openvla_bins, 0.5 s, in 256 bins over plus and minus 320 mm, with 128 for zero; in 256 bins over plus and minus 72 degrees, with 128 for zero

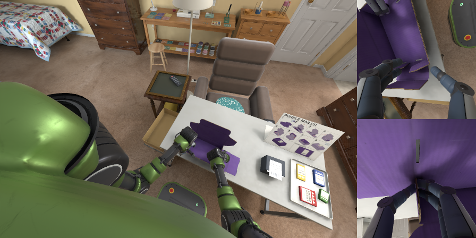R 313 265 984, 14 9 99, -91 -37 16, 0, tips 0 -8 145, 12 7 144, -12 7 146. L 70 204 895, 30 31 90, -74 67 1, 59, tips 0 38 145, 12 -37 147, -12 -38 147. Base. Camera 1713, 0 -54 -84

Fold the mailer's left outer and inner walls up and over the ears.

128 128 128 128 128 128 0 128 128 128 128 128 128 128 128 128 118 122 130 131 144 143 119 128 128 128 128 128 128 128 128 128 128 128 128
